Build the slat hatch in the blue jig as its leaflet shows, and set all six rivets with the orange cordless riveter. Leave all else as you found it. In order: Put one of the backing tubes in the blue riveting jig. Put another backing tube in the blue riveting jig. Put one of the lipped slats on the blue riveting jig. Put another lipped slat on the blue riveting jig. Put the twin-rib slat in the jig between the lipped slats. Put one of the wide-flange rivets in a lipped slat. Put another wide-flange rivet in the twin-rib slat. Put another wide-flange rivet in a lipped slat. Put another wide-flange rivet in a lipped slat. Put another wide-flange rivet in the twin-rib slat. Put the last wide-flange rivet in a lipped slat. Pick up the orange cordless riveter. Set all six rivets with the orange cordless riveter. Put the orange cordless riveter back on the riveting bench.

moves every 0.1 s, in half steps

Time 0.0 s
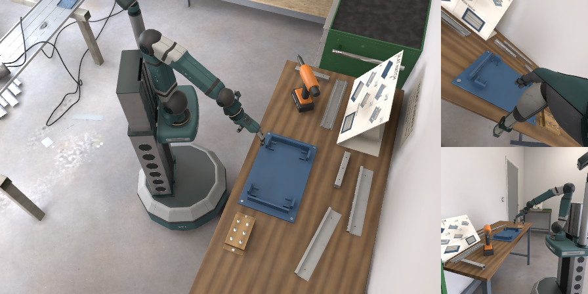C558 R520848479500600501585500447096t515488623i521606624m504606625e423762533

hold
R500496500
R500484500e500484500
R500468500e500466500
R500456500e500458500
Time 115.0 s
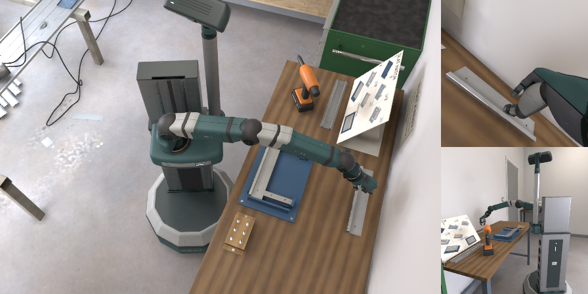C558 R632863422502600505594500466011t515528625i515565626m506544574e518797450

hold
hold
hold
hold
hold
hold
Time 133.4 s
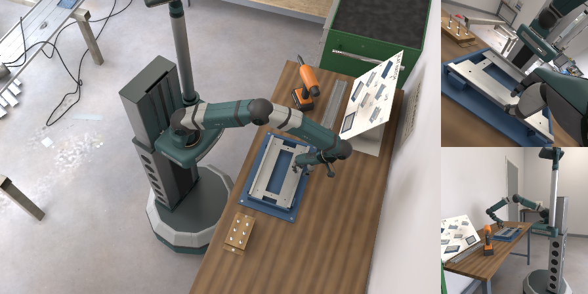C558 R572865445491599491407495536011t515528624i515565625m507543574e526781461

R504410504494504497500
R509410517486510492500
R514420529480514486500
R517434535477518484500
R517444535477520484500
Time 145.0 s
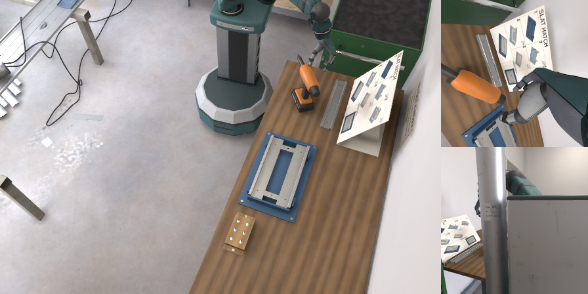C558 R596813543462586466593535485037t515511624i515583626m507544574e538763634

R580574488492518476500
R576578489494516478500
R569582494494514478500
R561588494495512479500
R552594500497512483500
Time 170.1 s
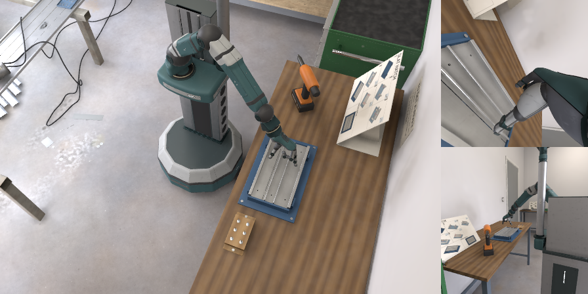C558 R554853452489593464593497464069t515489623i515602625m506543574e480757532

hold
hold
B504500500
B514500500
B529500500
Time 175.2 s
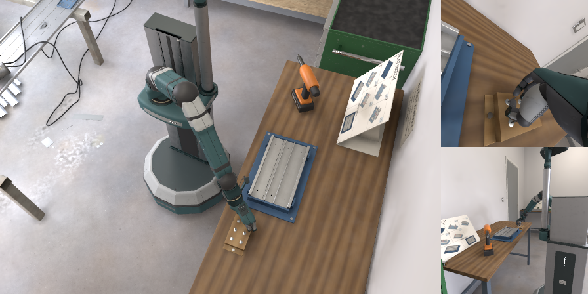C558 R515878391504600492552491415001t517535606i518559608m506543574e458774476

hold
Ri501495500
Ri501495500
Rt500501500i501495500
Rt500502500
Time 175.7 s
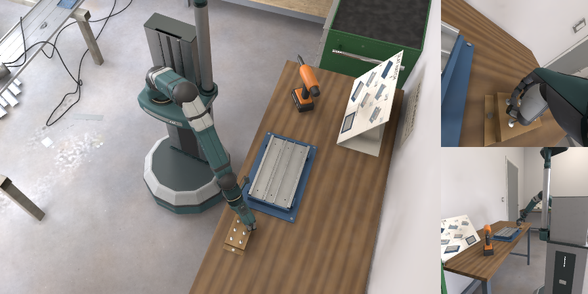C558 R515878391504600492552491415000t517538606i519553608m506543574e458774476

Rt500500499i500499499
Rt500502498i500498498m500500497
hold
Rt501503499i501497499m500500497
Rm500500497
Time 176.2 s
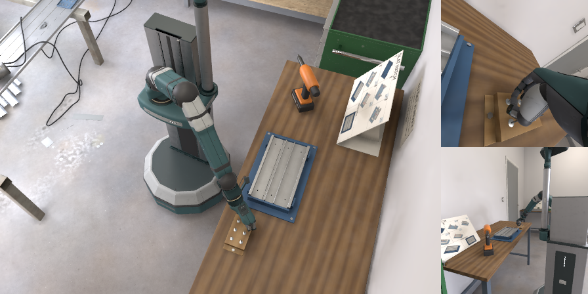C558 R515878391504600492552491415000t517538606i520552608m506543571e458774476

Ri500497499m500500497
Rm500500497
hold
R500490500m500501498
R500476500
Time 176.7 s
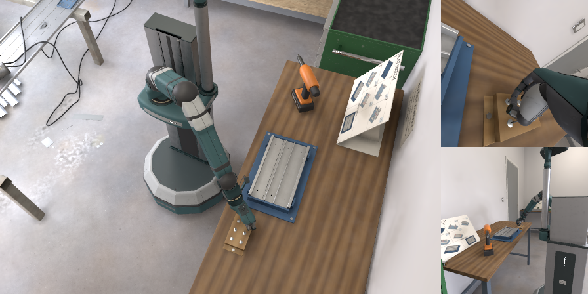C558 R515877391504600492552491415000t518538606i519552608m506544567e458773476

R500458500
R501440501
R516442518501498499500
R542460543501492499500
R561480563501486501500
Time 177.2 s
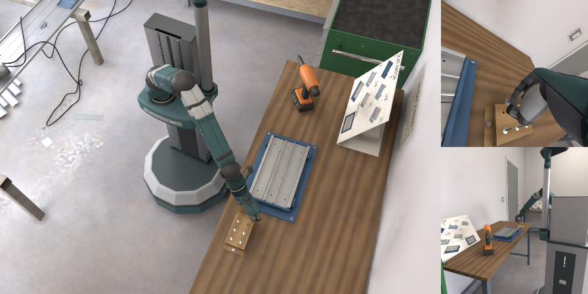C558 R521865397505600493556491417000t518538606i519552608m506544567e457766482

R569494576501482501500
R569498581500482500500
R568500586500482500500
R566498587500482500500
R566500587500482500500
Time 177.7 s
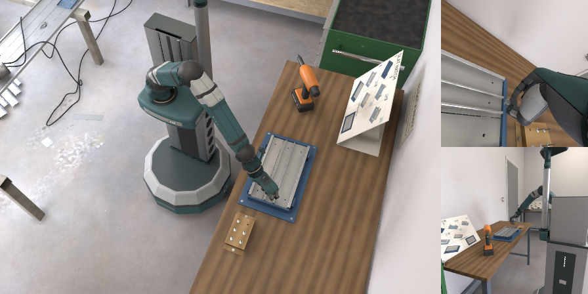C558 R537864417506600494568491427000t518538606i519552608m506544567e463762491

R566500587501482499500
R566500587501482499500
R565500589500482500500
R566500587500482500500
R568500586500482500500
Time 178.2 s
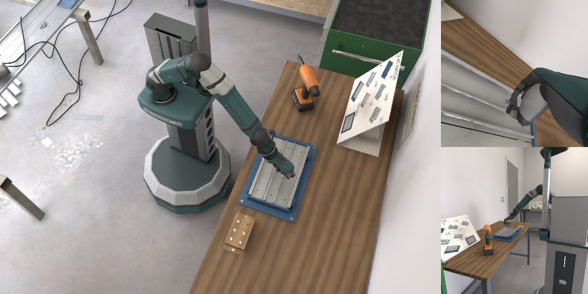C558 R555864440507600494579491440000t518538606i519552608m506544567e470761500

R568500586500482500500
R565500589501482499500
R564500590501482499500
R559498589500482500500
R554498586500484500500
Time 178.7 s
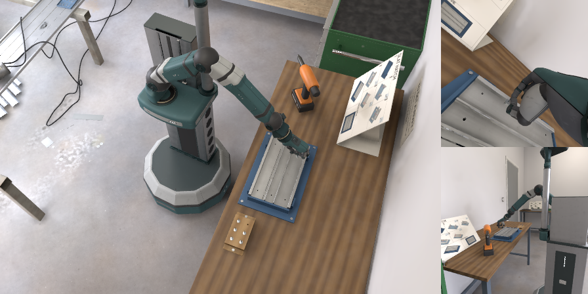C558 R573864466508600496589491456000t518538606i519552608m506544567e477763508

R542504572501488499500
R527512547501492499500
R514516526500496500500
R506514511500498500500
R502508504
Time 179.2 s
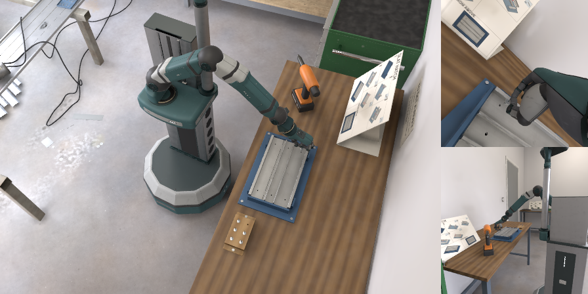C558 R578867474508600497592491461000t518538606i519552608m506544567e481765512

hold
hold
hold
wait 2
R501510501
R501518501
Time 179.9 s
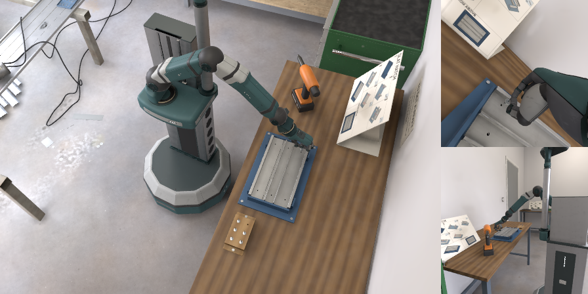C558 R578869475508600497592491461000t518538606i519552608m506544567e481766512

R501516501
R500510500
R499506501
R499506501
R500506500
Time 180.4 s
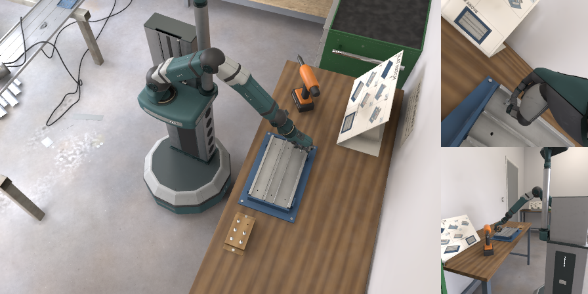C558 R578872475508600497592491461000t518538606i519552608m506544567e482767511

R500504500
R500502500
hold
hold
R500504500
R500508500
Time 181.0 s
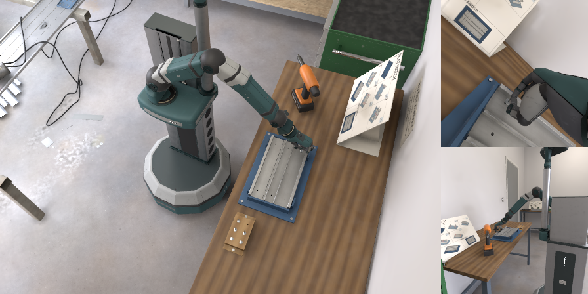C558 R579873475508600497592491461000t518538606i519552608m506544567e483768511

R500508500
R497506500
R497506500
R500506500
hold
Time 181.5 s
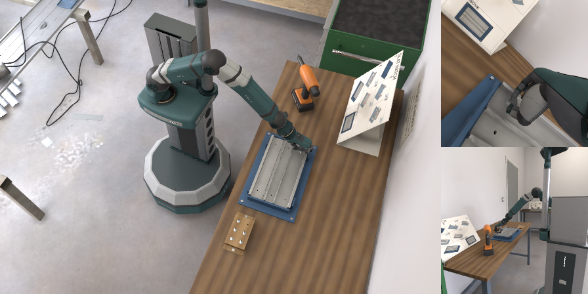C558 R578875475508600497592491461000t518538606i519552608m506544567e484769511

hold
hold
Rt500501499i500499499
Rt500501500i500499500
Rt500498500i500502500
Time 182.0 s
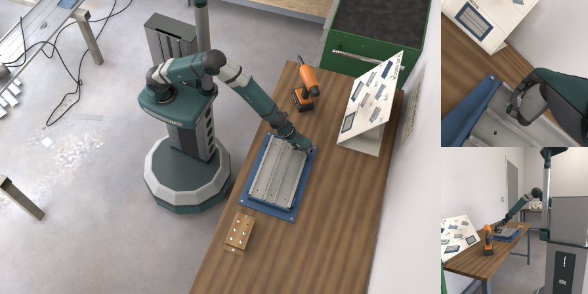C558 R578875475508600497592491461000t518538606i519552608m506544567e484769511

Rt500496500i499504500
Rt500492500i499510499m500500502
hold
Rt500498500i499505500m500500502
Rm500500502
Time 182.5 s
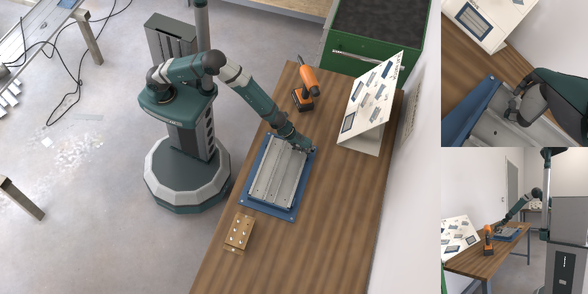C558 R578875475508600497592491461006t518531606i518562608m506544568e484769511

R497488497t500502500m500500502
R494466492m500500502
R481462471500506500500m500500502
R459478442500512500500m500500502
R444492422500516500500m500500502
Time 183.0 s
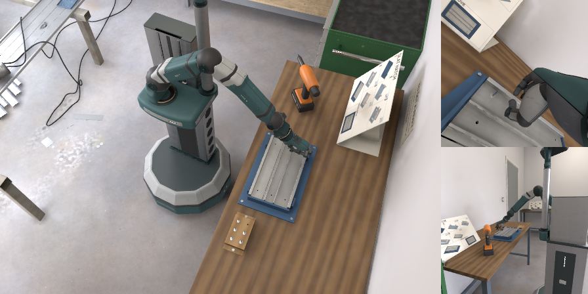C558 R574869468508600496590491457005t518533606i518562608m506544571e479765509

R437500418500516500500m500500502
R434498419500518500500m500500502
R430500420500518500500m500500502
R428500422499518501500
R427500423499518501500
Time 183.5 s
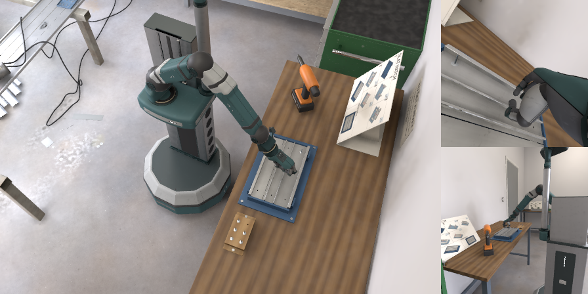C558 R554869444507600495580491441005t518533606i518562608m506544574e472762501

R425500422500518500500
R428500422500518500500
R428500422500518503500
R428500422500518503500
R427498420500518500500
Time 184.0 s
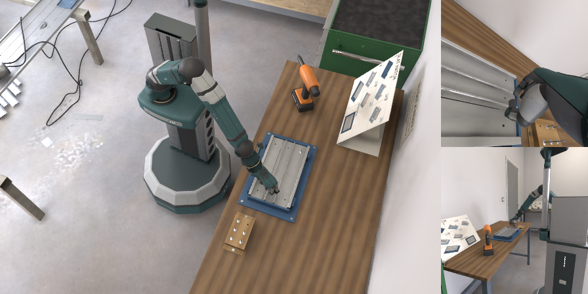C558 R535869424506600494569492428005t518533606i518562608m506544574e464761494

R427500420500518500500
R428500422500518500500
R425500422500518500500
R423500424499518501500
R423498427497518500500
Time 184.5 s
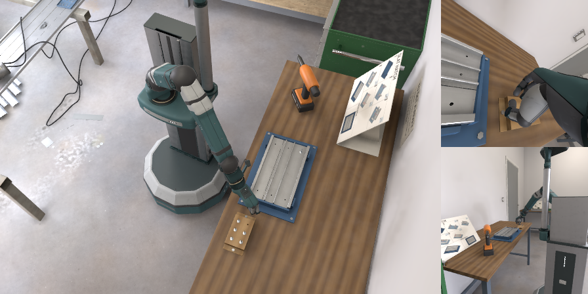C558 R516869403505600493555492417005t518533606i518562608m506544574e457763485

R429508438499516499500
R443528455500512500500
R465538473499506501500
R484536488
R494528497
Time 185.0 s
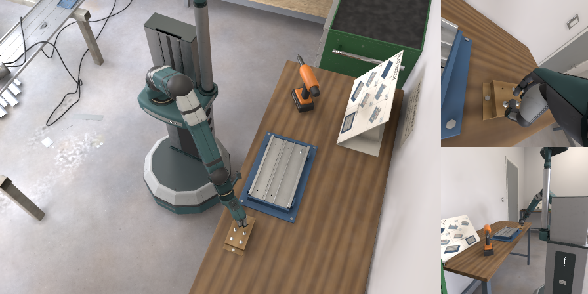C558 R506876394504600492549491413005t518533606i518562608m506544574e454767479

R499520499
R499512499
hold
hold
hold
R500498503t500504500i501495500
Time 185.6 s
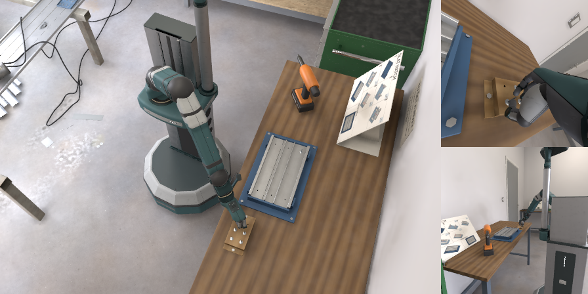C558 R506879394504600492549491413005t518533606i518561608m506544574e454769478

R499498504
Ri501495500
Rt500502500i500495500
Ri500495500
Rt500496500i500495499
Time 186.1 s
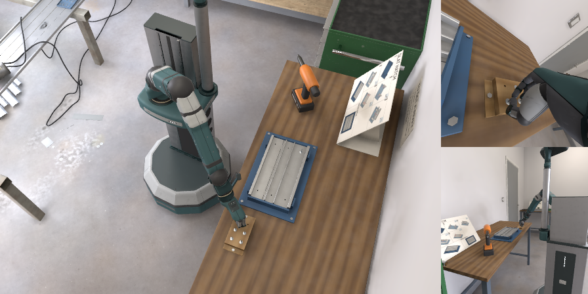C558 R505878395504600492549491413000t518537606i519554608m506544574e454768478

Rt500500499i500498498m500500499
Rt500502499i500498498m500500497
hold
Rm500500497
Ri500498500m500500497
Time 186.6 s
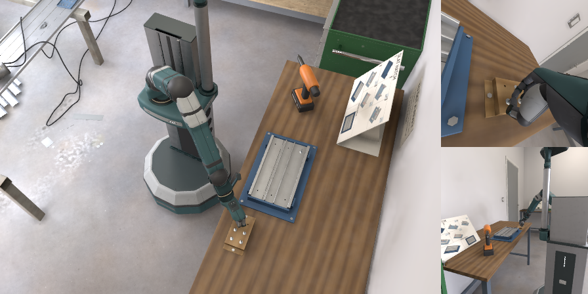C558 R506878395504600492549491413000t518537606i519552607m507544571e454768478

Rm500500497
Rm500500497
Rt500502499i500498499m500500497
hold
R501498501
R500484500
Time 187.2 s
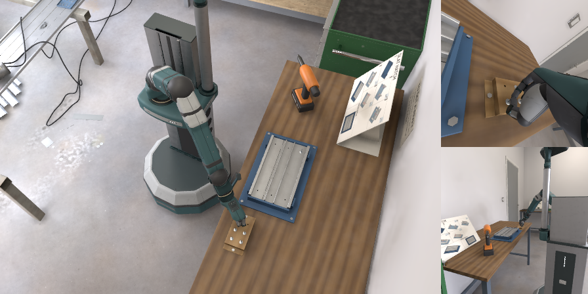C558 R506878395504600492549491413000t517537606i519551607m507544566e454768478

R500466500
R499448501
R504442507
R528452529501494499500
R553468555500488500500
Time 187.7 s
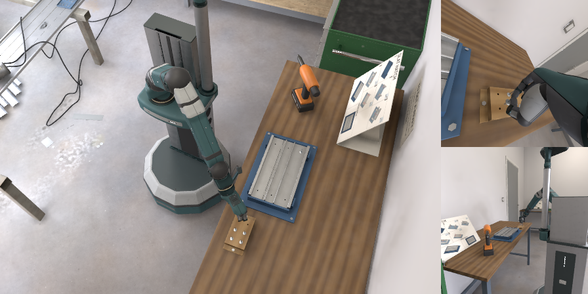C558 R508866397505600492551491414000t517537606i519551607m507544566e452762484

R562484572501484501500
R565496580501482501500
R563500584500482500500
R562500589500482500500
R562500592501482499500
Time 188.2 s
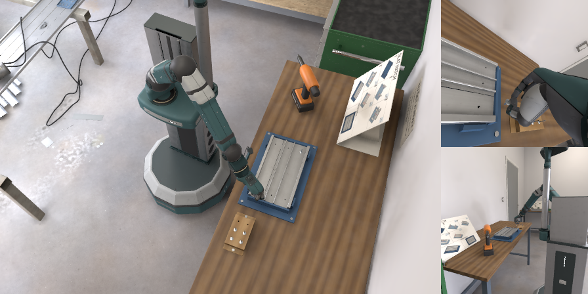C558 R525864419505600493564491424000t517538606i519551607m507544566e457757493

R562500589501482499500
R562498589500482500500
R561500590501480501500
R564500590500480500500
R564500590501480499500
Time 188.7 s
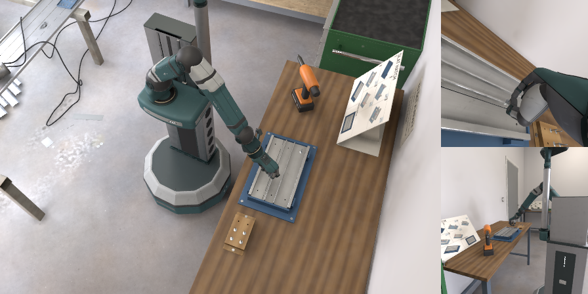C558 R541864443506600494577491437000t517538606i519551607m507544566e463754502

R562500592501482499500
R561500590501480499500
R561500590500480500500
R558498590500480500500
R552498590500482500500
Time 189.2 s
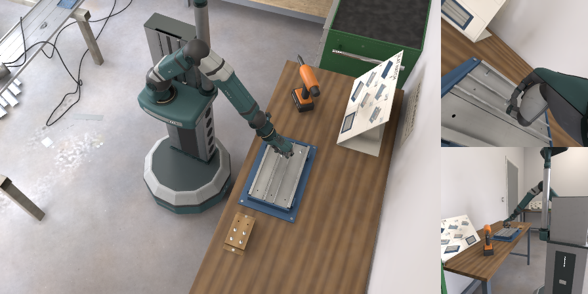C558 R557864466507600496587491452000t517538606i519551607m507544566e469755511

R545502584501484499500
R532508563501488499500
R518514539500492500500
R509516520
R503512506
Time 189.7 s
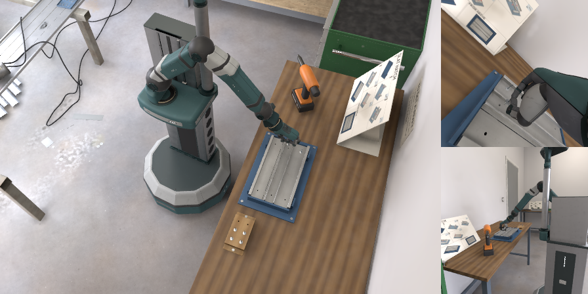C558 R564867480508600496592491461000t517538606i519551607m507544566e473756515

R501506501
hold
hold
hold
hold
R500508500
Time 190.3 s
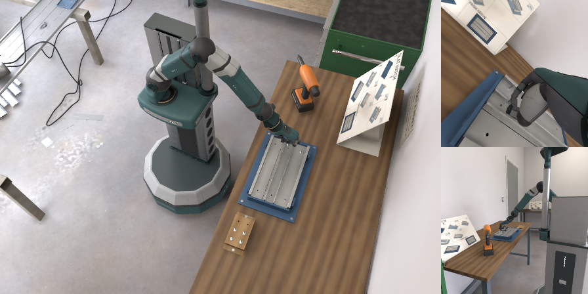C558 R564868480508600497592491461000t517538606i519551607m507544566e473757515

R503516500
R503516500
R501512501
R500508500
R500506500
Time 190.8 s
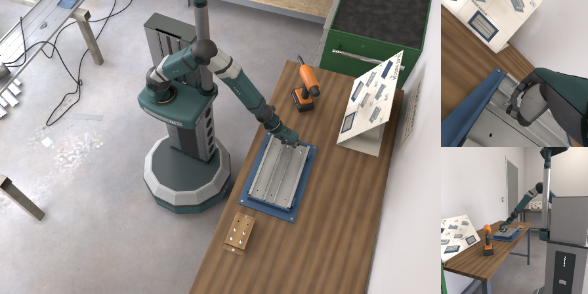C558 R565871480508600497592491461000t517538606i519551607m507544566e475759514

R500504500t501502500i501497498
R500504500
hold
hold
hold
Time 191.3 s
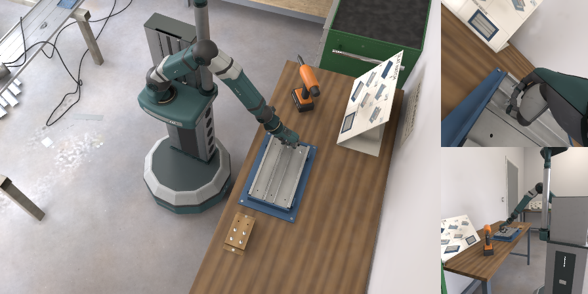C558 R565872480508600497592491461000t518537606i520551607m507544566e476759514

R497504500
R497508500
R500508500
R500508500
R500506500
